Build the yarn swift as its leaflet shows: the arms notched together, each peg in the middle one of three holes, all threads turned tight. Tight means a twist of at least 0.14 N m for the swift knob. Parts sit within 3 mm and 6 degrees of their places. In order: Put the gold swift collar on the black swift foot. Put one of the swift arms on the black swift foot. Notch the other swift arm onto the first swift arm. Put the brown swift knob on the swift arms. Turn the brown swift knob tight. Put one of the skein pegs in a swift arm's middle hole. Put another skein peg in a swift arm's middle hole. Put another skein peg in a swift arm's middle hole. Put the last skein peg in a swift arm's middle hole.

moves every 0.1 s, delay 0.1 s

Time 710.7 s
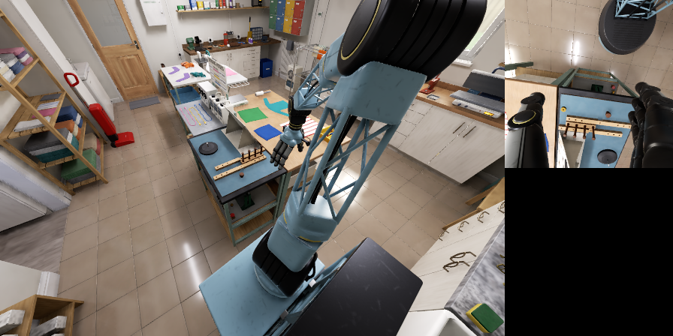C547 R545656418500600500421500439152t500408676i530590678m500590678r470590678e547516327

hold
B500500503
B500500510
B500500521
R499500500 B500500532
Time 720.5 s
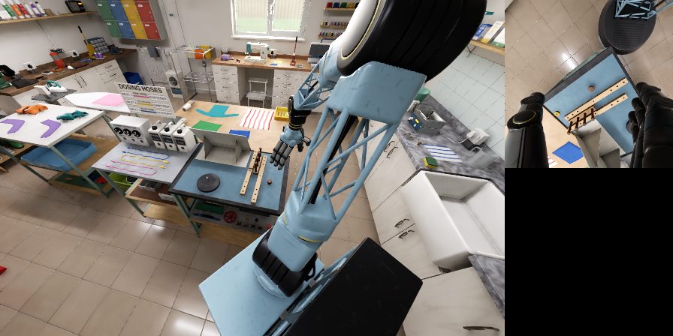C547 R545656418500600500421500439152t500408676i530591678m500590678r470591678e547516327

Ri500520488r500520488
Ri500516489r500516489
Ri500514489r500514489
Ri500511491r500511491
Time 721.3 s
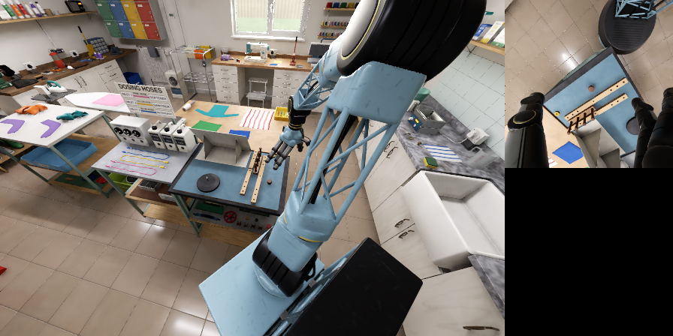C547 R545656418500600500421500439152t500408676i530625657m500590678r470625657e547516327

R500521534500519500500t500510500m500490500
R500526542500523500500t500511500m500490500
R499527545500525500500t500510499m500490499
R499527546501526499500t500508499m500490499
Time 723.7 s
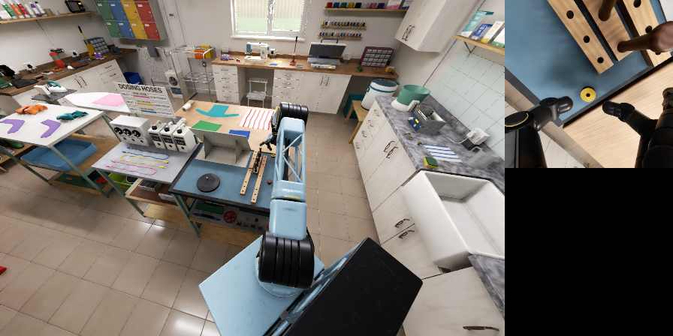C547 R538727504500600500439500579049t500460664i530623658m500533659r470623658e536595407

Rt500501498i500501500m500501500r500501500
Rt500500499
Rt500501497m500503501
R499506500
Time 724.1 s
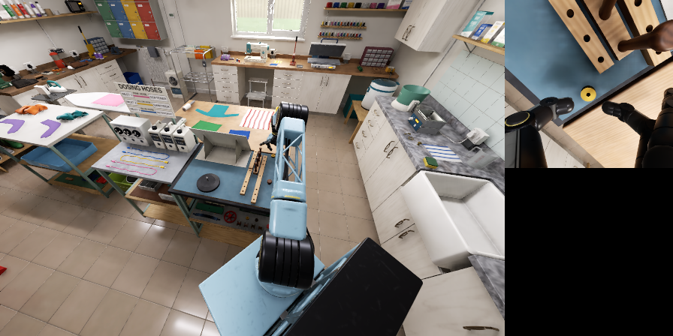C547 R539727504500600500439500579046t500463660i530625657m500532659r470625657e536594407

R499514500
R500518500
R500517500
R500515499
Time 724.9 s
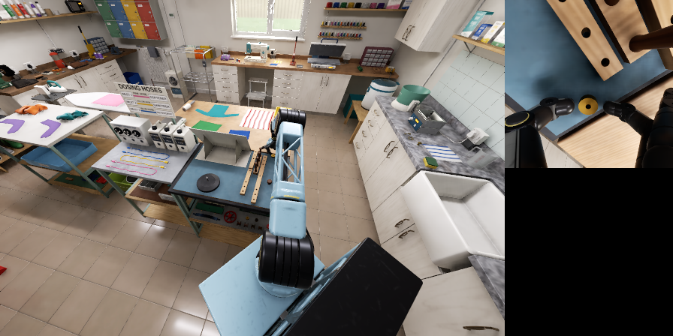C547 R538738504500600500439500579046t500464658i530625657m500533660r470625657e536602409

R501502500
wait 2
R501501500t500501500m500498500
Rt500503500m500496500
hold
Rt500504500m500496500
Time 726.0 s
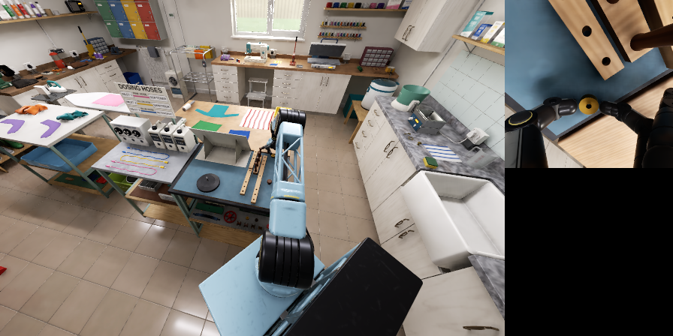C547 R539738504500600500439500579034t500470658i530625657m500527659r470625657e536602409

R499501500m500496501
Rt500503500m500496500
Rt500499500m500499500
Rt500502499i500498501m500496498r500498501
Rt500504498i500494505m500492496r500494505
Rt500506497i500493506m500489495r500493506
Ri500492506r500492506
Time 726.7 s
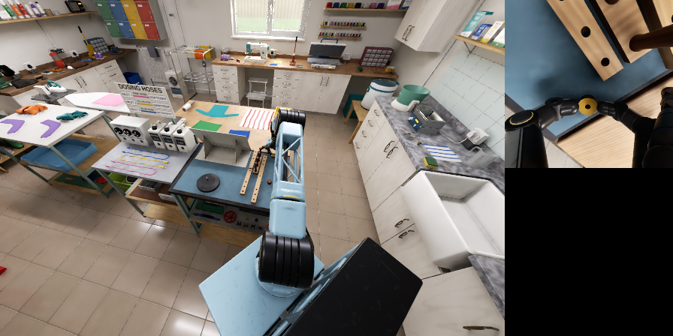C547 R538738504500600500439500579027t500472657i530621660m500522659r470621660e536602409

Rt500507498i500492506m500489496r500492506
Ri500492506r500492506
R500499500t500507498i500492505r500492505
R500496500i500492505r500492505
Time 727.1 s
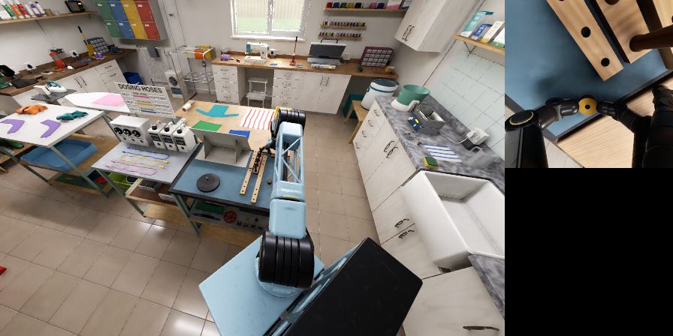C547 R538738504500600500439500579026t500472657i530612667m500521659r470612667e536602409

R500493500i500492505r500492505
R500490499t500507497i500492505r500492505
R501489499i500492504r500492504
R501489500i500496502r500495502
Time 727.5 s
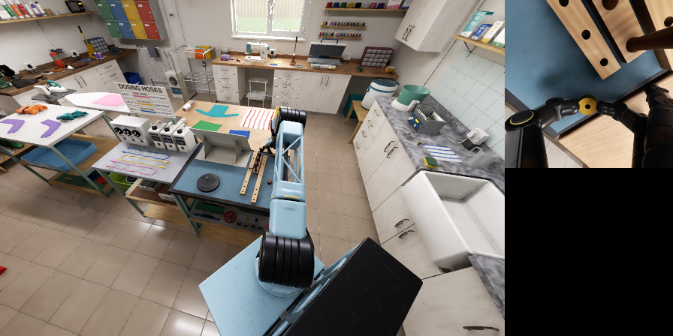C547 R538735504500600500439500579026t500473657i530602673m500522660r470602673e536600409

R501490500i500497501r500497501
R500494500i500497501r500496501
R500497500
hold
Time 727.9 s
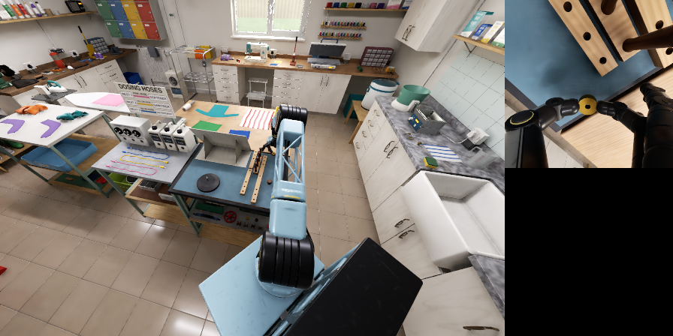C547 R539732504500600500439499579026t500473657i530596676m500522660r470596676e536597408

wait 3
R499499500
R498499500
hold
hold
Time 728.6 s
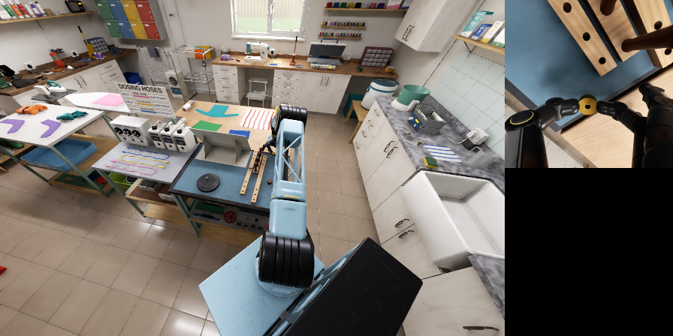C547 R538732504500600500439500579026t500473657i530595676m500522660r470594676e536597408

hold
R499485498
R498469496
R496456489
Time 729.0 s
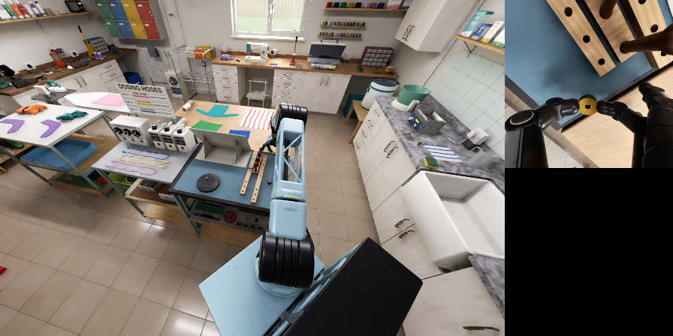C547 R538728504500600500439499579026t500473657i530595676m500522660r470594676e536596407

R493455479
R489459469
R486467460e497451476
R483479454e496455475
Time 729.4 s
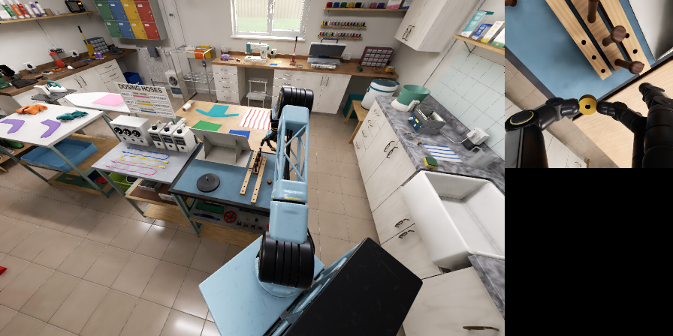C547 R534711494500600501439499579026t500473657i530595676m500522660r470594676e535577400

R481487451e493460476
R480492449e491464477
R478494448e490467477
R477495449
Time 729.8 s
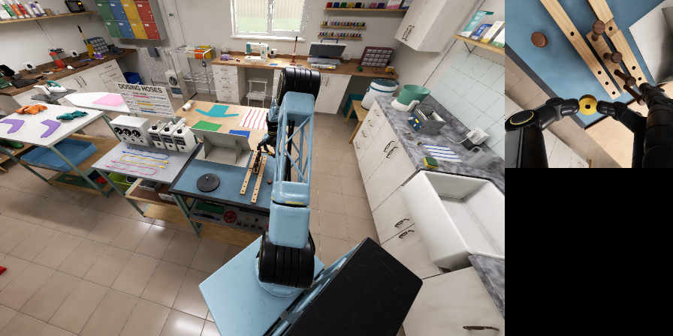C547 R527705473500600501439499579026t500473657i530595676m500522660r470594676e532558389

R475495451
R471496454
R466497457
R461498463
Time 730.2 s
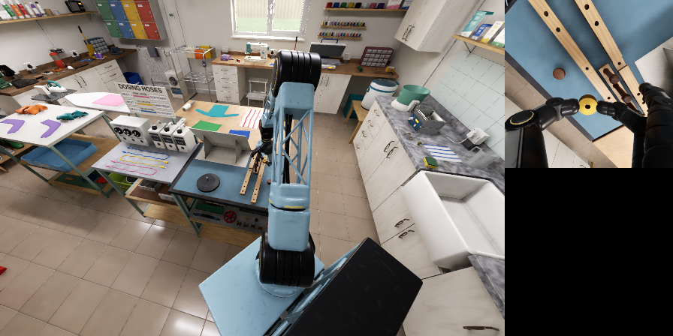C547 R515703453500600501439499579026t500473657i530595676m500522660r470594676e526546380

R457499468
R453501474
R449503480
R447503487
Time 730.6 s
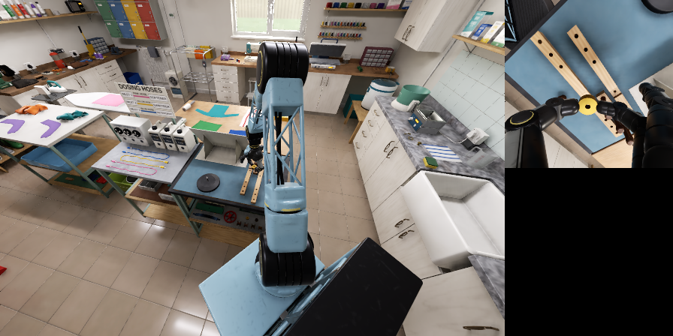C547 R497704440500600501439499579026t500473657i530595676m500522660r470594676e515540374

R446504492
R446505497
R445505501
R445505503500500501500
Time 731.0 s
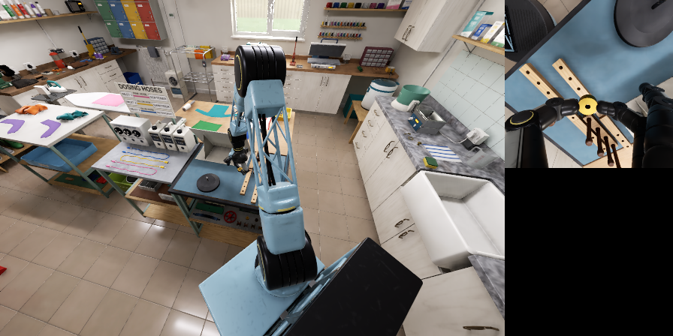C547 R474705437500600500439500579026t500473657i530595676m500522660r470594676e501542374

R446505503
R446506502
R446506503
R445506503
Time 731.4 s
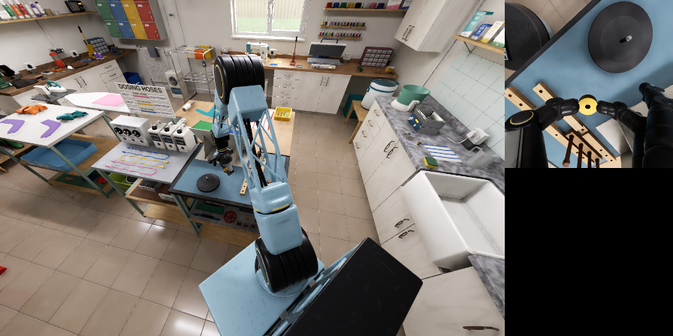C547 R451708438500600500439500579026t500473657i530595676m500522660r470594676e488547375

R447506503
R451510503
R458515503
R474519501
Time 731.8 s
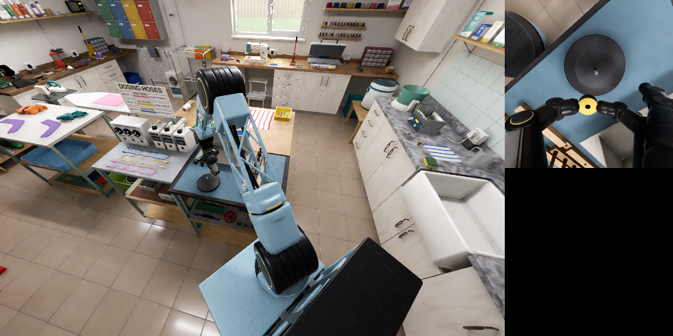C547 R429712440500600500439500579026t500473657i530595676m500522660r470594676e475554376

R489519500
R498512500
hold
R501500500
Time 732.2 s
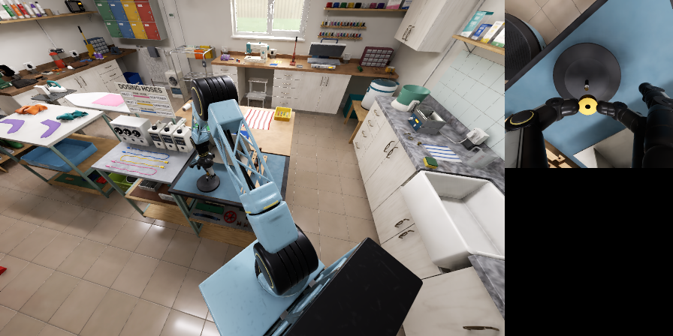C547 R424718440500600500439500579026t500473657i530595676m500522660r470594676e469561378

hold
hold
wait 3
R501499500
hold
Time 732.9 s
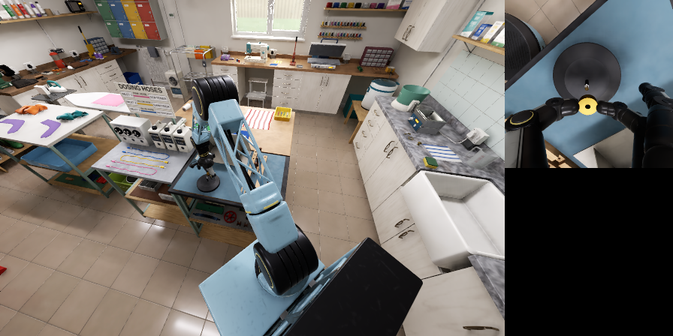C547 R424718440499600500439499579026t500473657i530595676m500522660r470594676e469561379

hold
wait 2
R501500501
hold
hold
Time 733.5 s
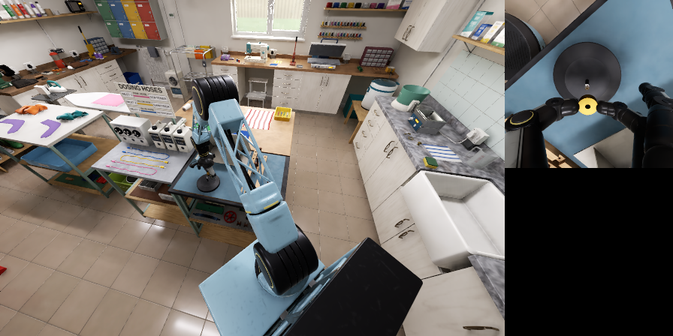C547 R425718440499600500439499579026t500473657i530595676m500522660r470594676e470561379

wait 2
R499499499
hold
R499499499
hold
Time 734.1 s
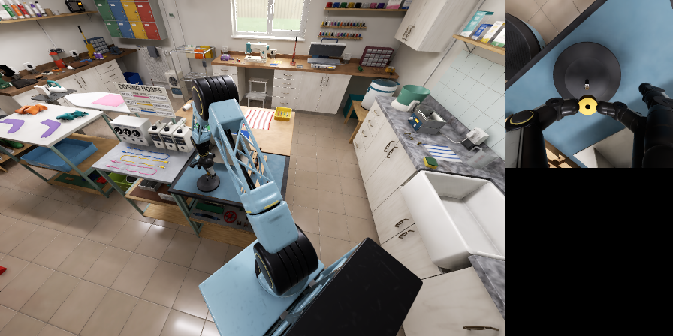C547 R424718440499600500439499579026t500473657i530595676m500522660r470594676e469561379

hold
R495500495
R491501491
R489502489
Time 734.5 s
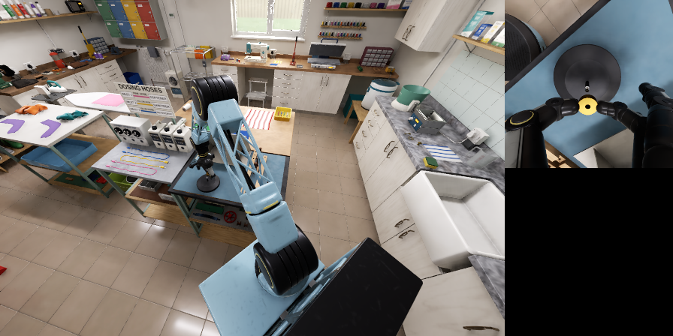C547 R423718438499600500439499579026t500473657i530595676m500522660r470594676e469561378

R490502490
hold
R499501498
R500504500
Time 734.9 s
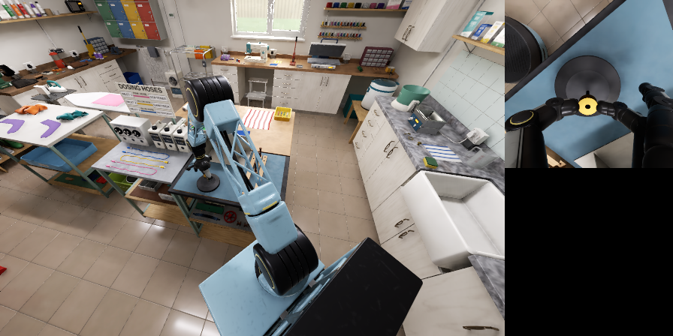C547 R420719435499600500439499579026t500473657i530595676m500522660r470594676e466560377

R500507500
R500506499
hold
R501502500
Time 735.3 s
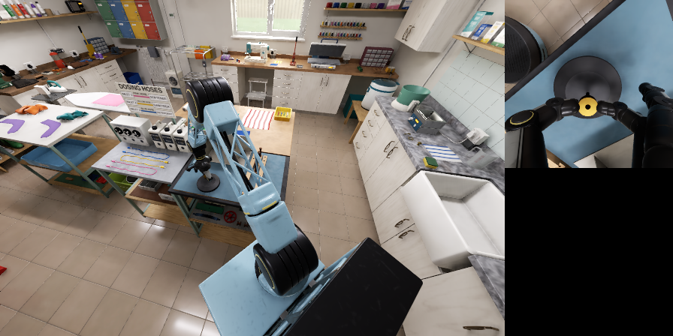C547 R420721435499600500439499579026t500473657i530595676m500522659r470594676e466562377

R501502501
hold
hold
R501496500
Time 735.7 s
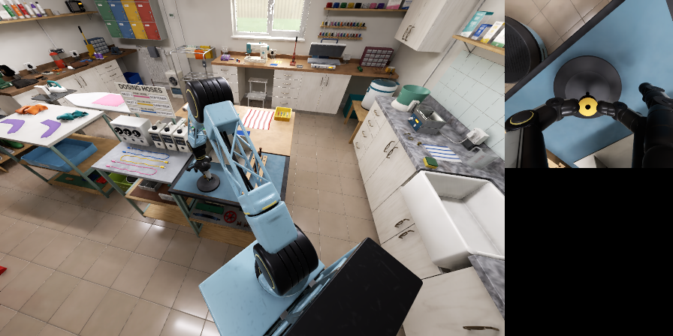C547 R420721435499600500439499579025t500473657i530595676m500522659r470594676e465562377

R501491500
R501492500
hold
R499499499
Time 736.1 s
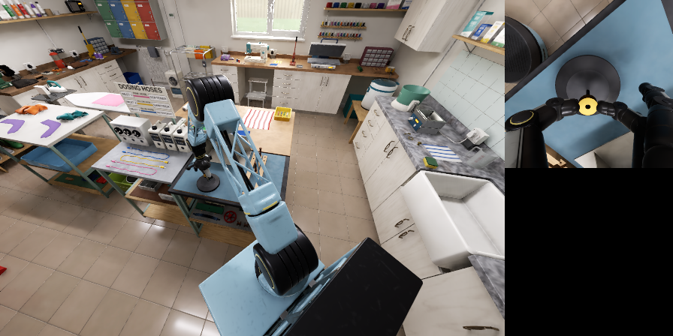C547 R420718435499600500439499579026t500473657i530595676m500522660r470594676e466560376

hold
hold
hold
hold
hold
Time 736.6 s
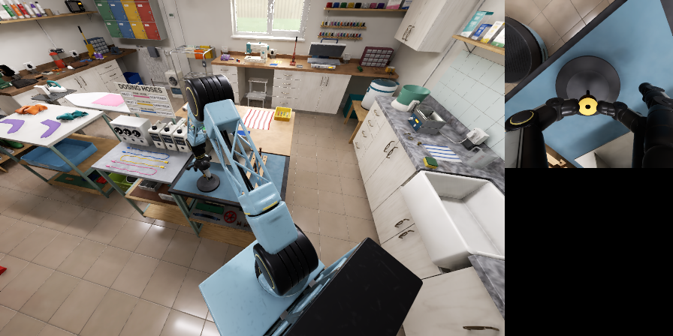C547 R420718435499600500439499579026t500473657i530595676m500522660r470594676e466560376

R501500501
hold
R501500501
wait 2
R505500503500500501500
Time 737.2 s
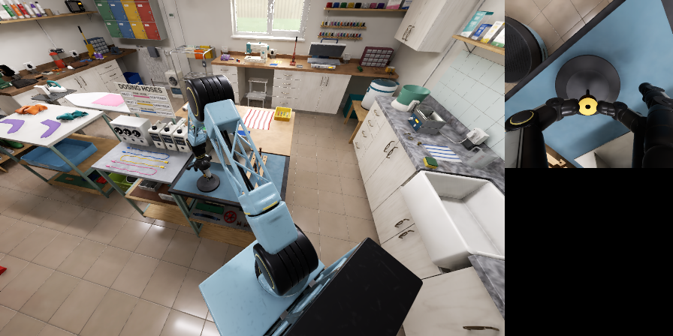C547 R420718435499600500439499579026t500473657i530595676m500522660r470594676e466560376

R510499507501500502500
R512499509501500503500
R510499507
R507500505500500501500
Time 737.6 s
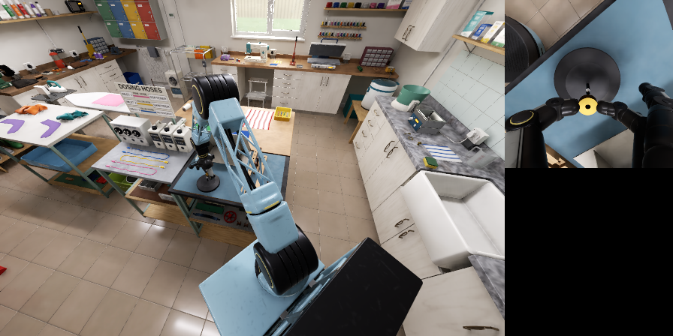C547 R424718438496600501439497579026t500473657i530595676m500522660r470594676e470559378

R502499502500500501500
R501499500
hold
R501500500
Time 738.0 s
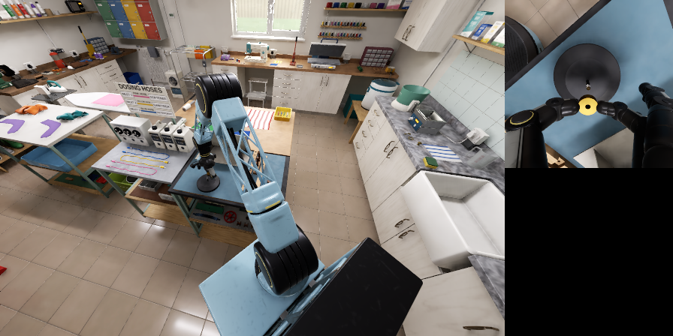C547 R425718439496600501439496579026t500473657i530595676m500522660r470594676e472559379

hold
Rt500506498i500499500m500488494
hold
hold
R499500500
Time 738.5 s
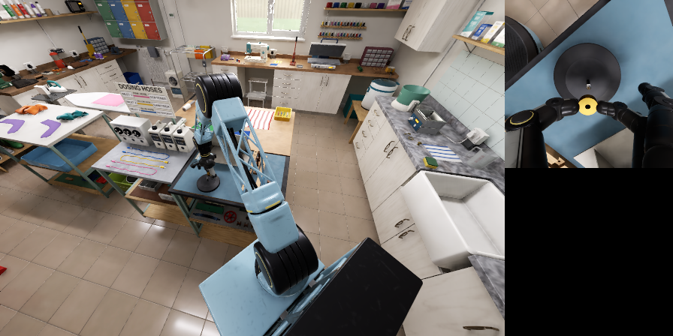C547 R425718439496600501439496579026t500473657i530594676m500522660r470594676e472559379

hold
hold
hold
R495501496
R490502493
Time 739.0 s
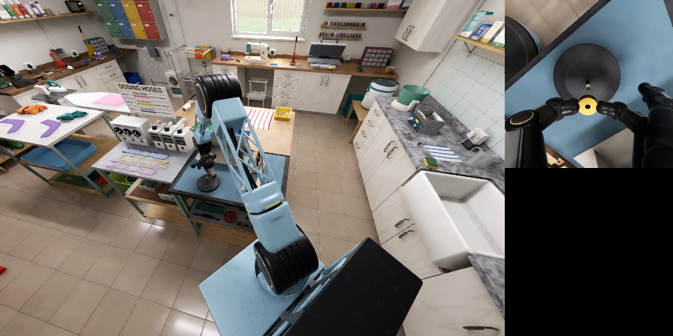C547 R425718439496600501439496579026t500473657i530594676m500522659r470594676e472559379

R488503491
R490503492
R494502495
R498502499
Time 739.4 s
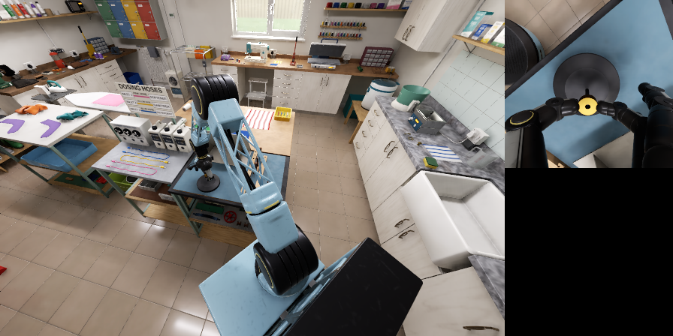C547 R421719436496600501439496579026t500473657i530594676m500522659r470594676e469560378

R500504501
R500506501
R500505500
hold
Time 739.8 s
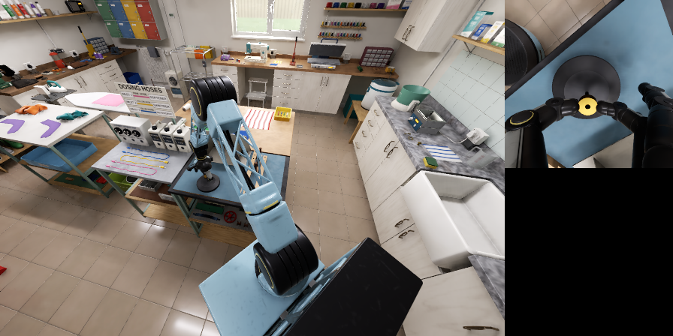C547 R420721435496600501439497579026t500473657i530594676m500522659r470594676e468561378

hold
hold
R500508500
R500515500
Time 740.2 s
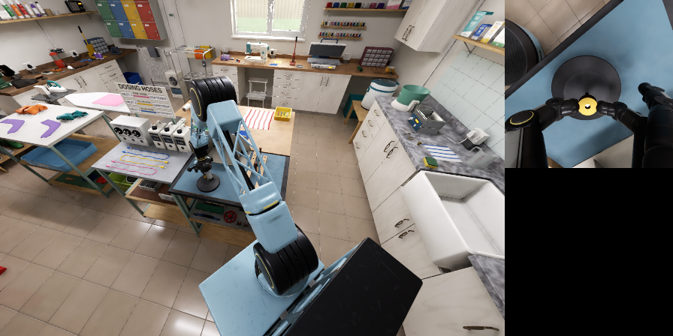C547 R420722435496600501439496579026t500473657i530594676m500522659r470594676e468561378

R500519500
R500518500
R500514500
R500509500
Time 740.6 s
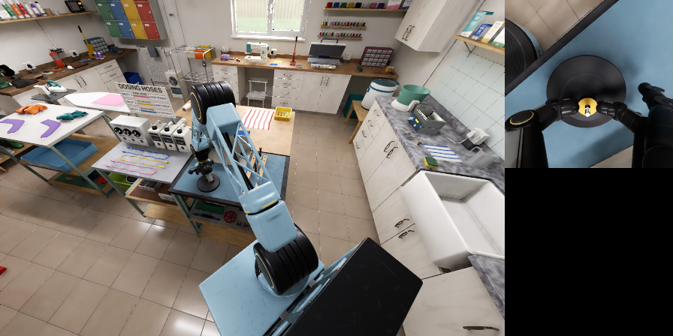C547 R420729435496600501439497579026t500473657i530594676m500521659r470594676e466566381

R500504500
hold
hold
Rt500503499m500494498
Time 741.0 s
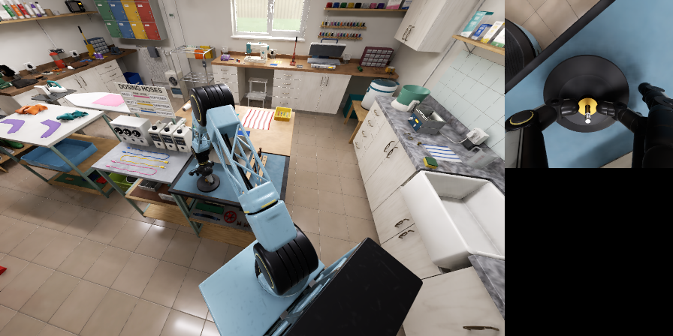C547 R420731436496600501439496579026t500473657i530594676m500521659r470594676e466568382

Rt500500501m500499500
Rt500499500m500501500
Rt500499500
Rt500499500m500501499
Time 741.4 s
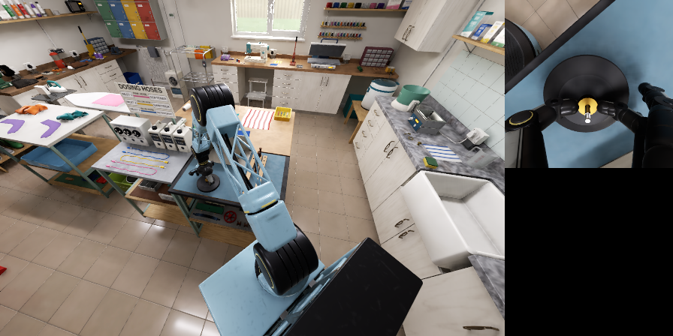C547 R420731436496600501439496579028t500472657i530594676m500523660r470594676e466568382

Rt500498500i500502499m500501499r500502499
Rt500494501i500504498m500506500r500504498
R500501500t500490501i500516491m500510501r500514493
Rt500489503i500520489r500522488
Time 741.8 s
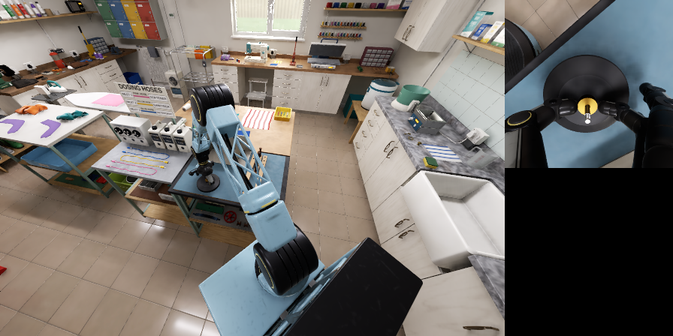C547 R420731436496600501439496579034t500469657i530597675m500526659r470597675e466568382

Rt500490502i500517490r500520488
Rt500492502i500512492r500514490
Ri500510492r500509493
R501496500r500506495
